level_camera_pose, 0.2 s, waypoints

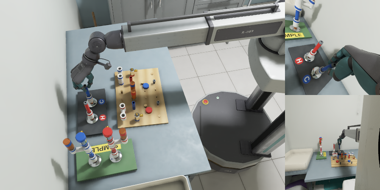R -267 831 590, -1 100 3, -80 1 -60, 10, tips 15 34 121, 25 58 122, 7 59 122, -8 28 65, -16 31 57. Base. Camera 1803, -1 84 55, 100 2 0
R433708397499600503420501440010t500500500i500500500m500500500r500500500l500500500 B500500500

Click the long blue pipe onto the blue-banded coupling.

R433703398499600503420501440027t500491500i500514501m500510500r500500503l499500502 B500501500
